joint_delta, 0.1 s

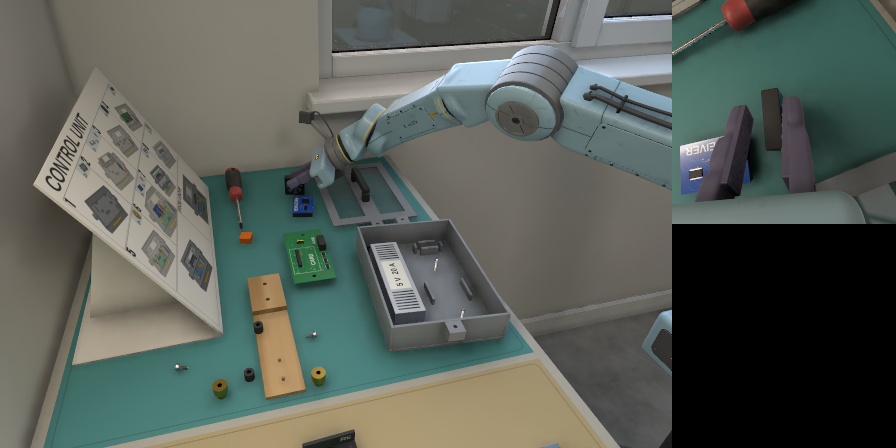R joints 45 74 -26 55 92 52 61, 602 -606 38, 81 -24 -53, -29 -96 -1, 24. Torso joints 515. Base. Camera 739 226 495, -21 -80 -57, -97 25 1

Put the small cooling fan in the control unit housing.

R500500500500500500500485
